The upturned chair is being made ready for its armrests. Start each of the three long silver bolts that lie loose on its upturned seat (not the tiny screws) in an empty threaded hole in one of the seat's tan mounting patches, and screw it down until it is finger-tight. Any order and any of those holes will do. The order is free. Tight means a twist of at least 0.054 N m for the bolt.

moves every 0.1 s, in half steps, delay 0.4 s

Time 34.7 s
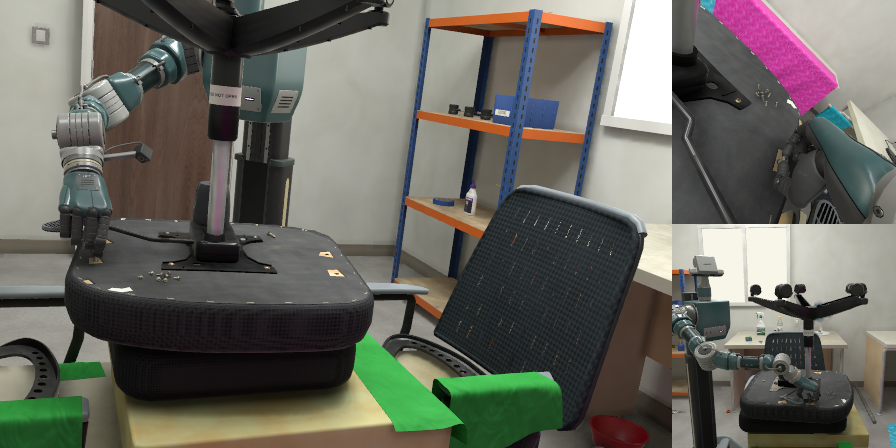C512 R412582518504600492543491410000t518535606i519556607m506544571r490540563l479539557e377531623

Rr499501499
Rr499501499
hold
hold
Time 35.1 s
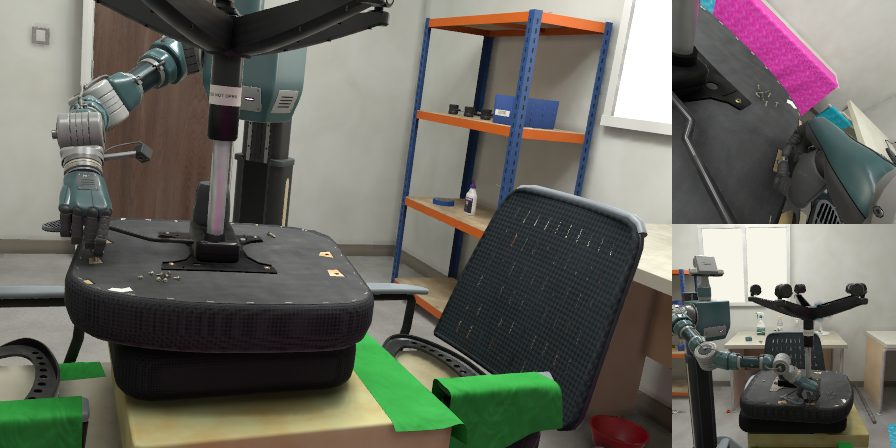C512 R412581518504600492543491410000t517535606i519556608m506544568r491541560l479540555e377531623

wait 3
Rt500502499i500498499m500500501r500500501l500500501
Rt500499500i500504500m500500502r500500502l500500502
Rt500498500i501505500m500500503r500500503
Rt497498500i503503500m500500503l501499502
Rt493499500i506500500m500500503r500500502
Rt491501500i508497500r500500502l500500502
Rt493502500i506496500m500500502
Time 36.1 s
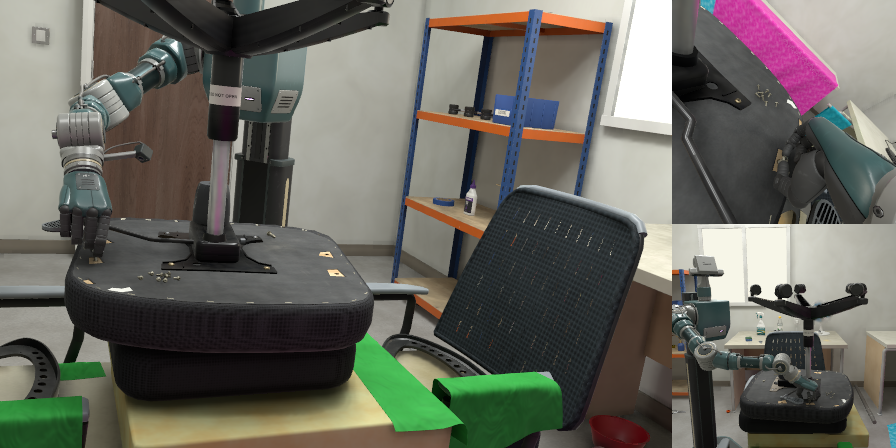C512 R412582518504600492543491410003t517534606i519559608m506544568r490541561l478541556e377531623

Rt497503500i502496500r500500502
Rt502505499i498494499l501500501
Rt505506499i496494498m500500501
hold
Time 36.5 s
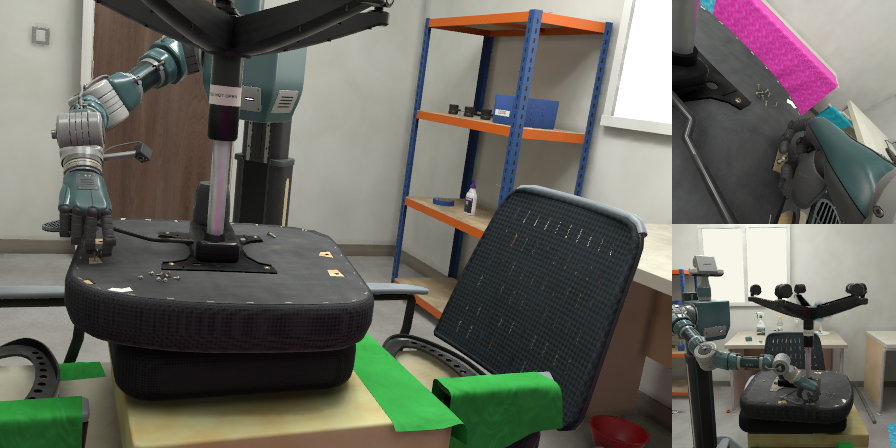C512 R411582518504600492543491410001t508534606i527557608m506544571r490541564l478540558e377531623

Rt504503500
Rt504502499i498498499r500500501
Rt504502499i497498499l500500501
Rt505502498m500500501
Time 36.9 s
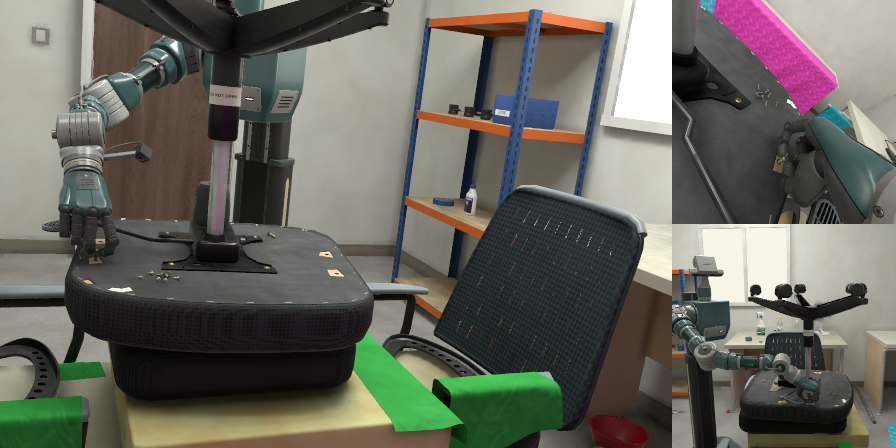C512 R412582518504600492543491410000t511538606i525553608m506544572r490541565l479540559e377531623

Rt505502498i496498498
Rt506502498
hold
hold
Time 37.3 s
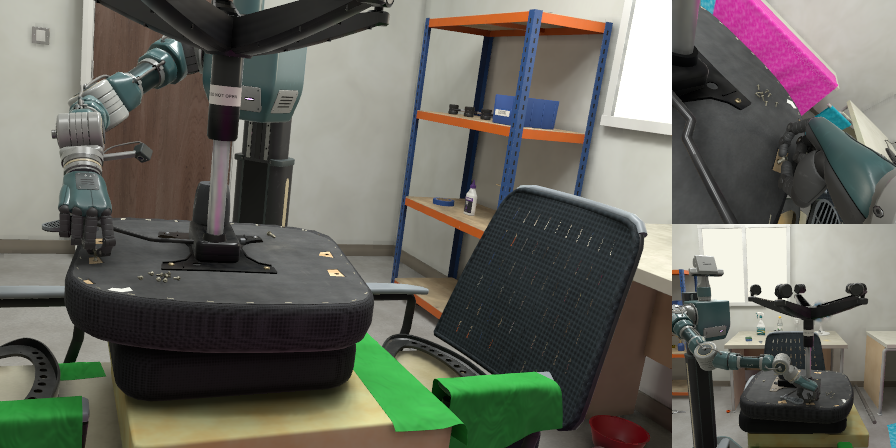C512 R412581518504600492543491410000t513537606i523554608m506544573r490541566l479540559e377531623

Rt502499500i499501500
Rt502498500i499504500
Rt502497500i499505500
Rt499498500i501503500
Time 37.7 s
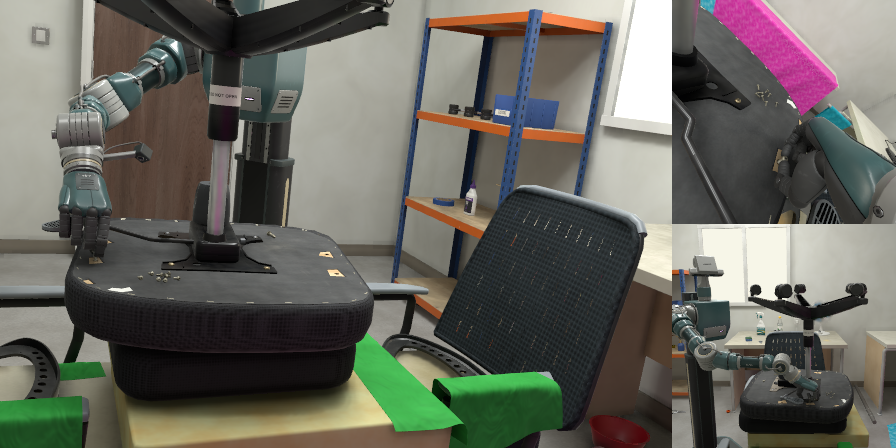C512 R412582518504600492543491410000t517536606i519556608m506544573r490541566l479540560e377531623

Rt494499500i505501500
Rt490501500i508498499
Rt490502500i508496499
Rt495503500i504496499
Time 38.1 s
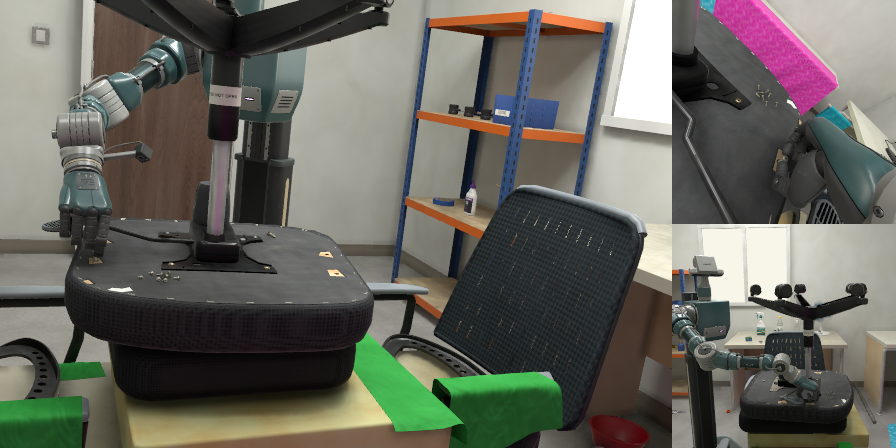C512 R412581518504600492543491410004t519533606i519560608m506544573r490541566l479540560e377531623

Rt500504499i499495499
Rt504506499i496494499
Rt504506499i496494499
Rt504503500
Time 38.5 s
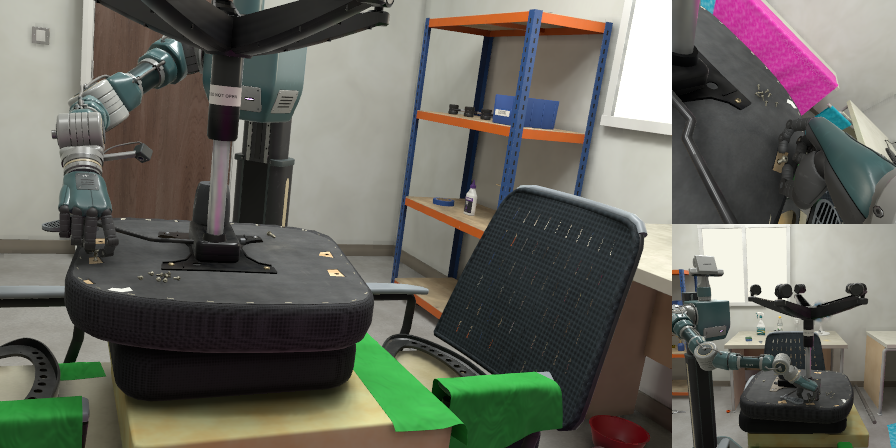C512 R412582518504600492543491410001t508534606i528557607m506544573r490541566l479540560e377531623

Ri498497499
Rt505502499i498498499
Ri497498498
Rt506502498i497498498
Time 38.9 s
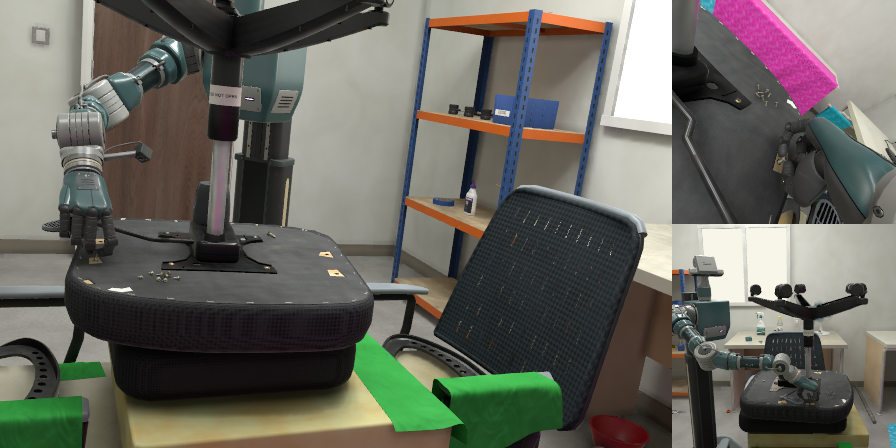C512 R412581518504600492543491410000t510538606i524553608m506544573r490541566l479540560e377531623

Ri497498498
Rt505503498i497497498
Rt504503498
Rt504503498
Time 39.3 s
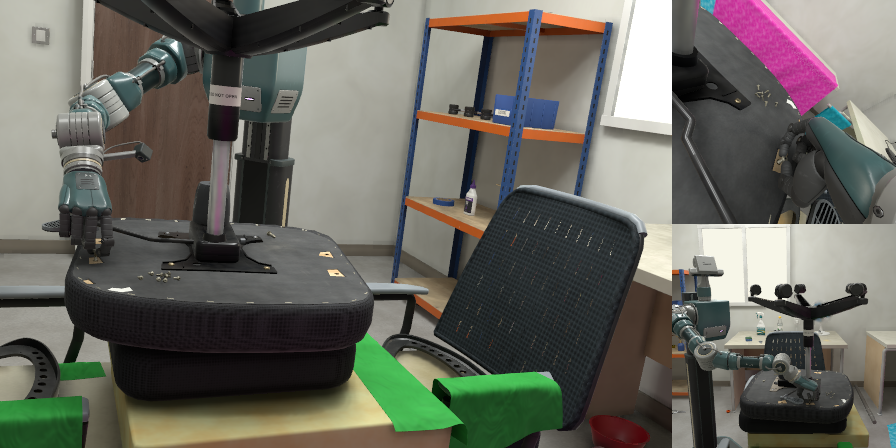C512 R412581518504600492543491410000t513537606i522555608m506544573r490541566l479540560e377531623

Rt502498500i500502500
Rt502497500i500505500
Rt500497500
Rt496499500i503502500
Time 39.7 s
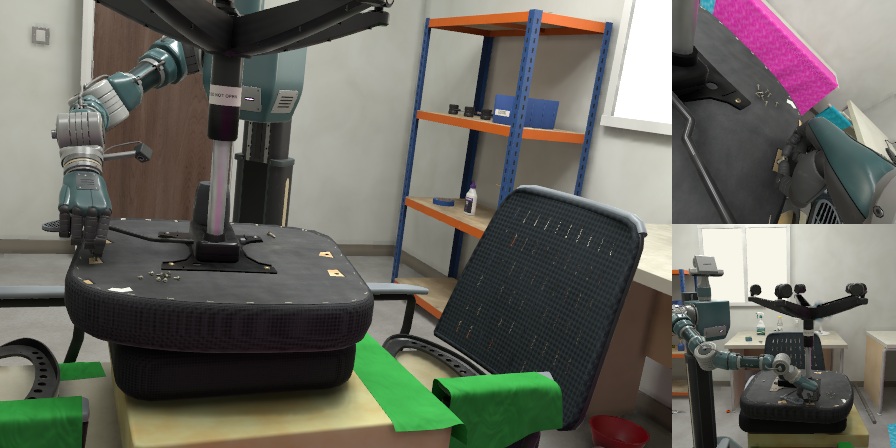C512 R412581518504600492543491410000t517536606i519556608m506544573r490541566l479540560e377531623

Rt492500500i507499500
Rt490502500i509497499
Rt493502500i506496499
Rt498503500i501495499
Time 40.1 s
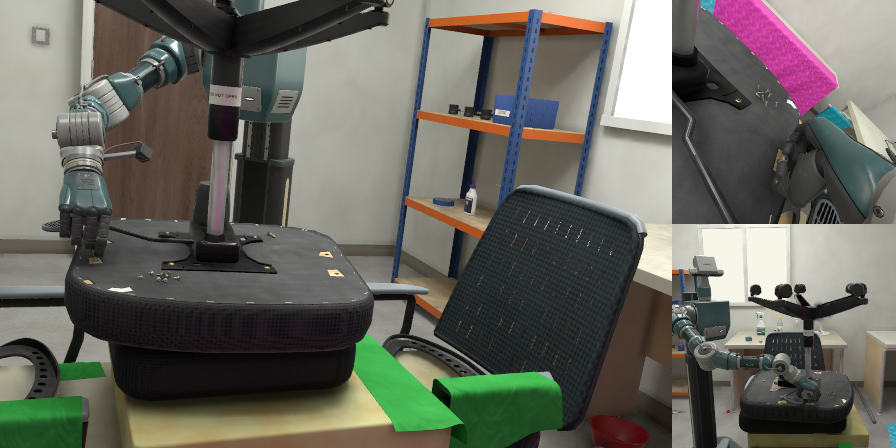C512 R412581518504600492543491410004t517533606i519560608m506544573r490541566l479540560e377531623

Rt502505499i497494499
Rt505506499i496494499
Ri497496499
hold
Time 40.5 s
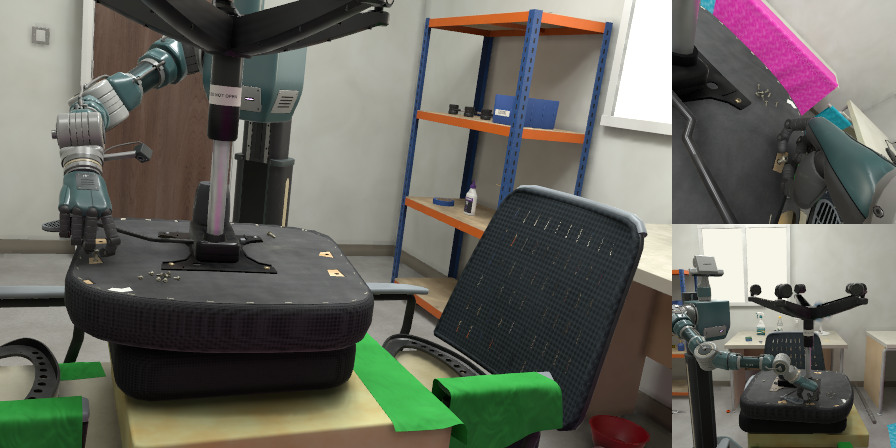C512 R412582518504600492543491410000t508535606i528556607m506544573r490541566l479540560e377531623

Rt504502499i498498499
Ri497498499
Rt505502498
Rt505502498i496498498
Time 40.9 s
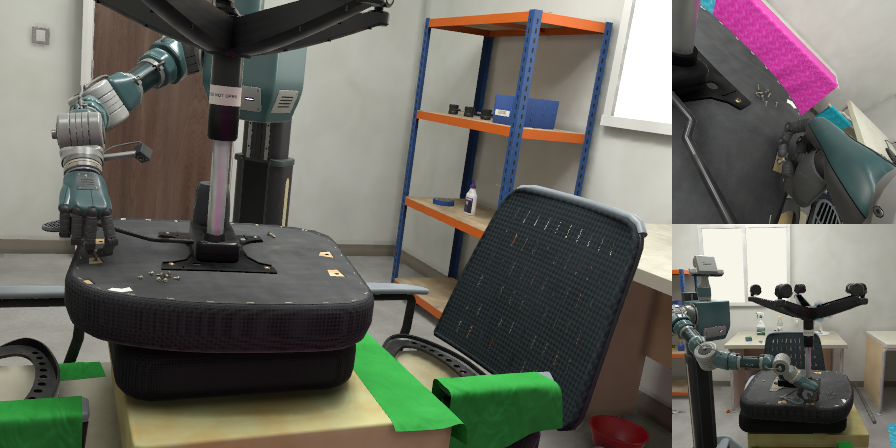C512 R412581518504600492543491410000t511538606i525553608m506544573r490541566l479540560e377531623

Rt506502499
hold
Rt504503498
Rt502499500i499501500
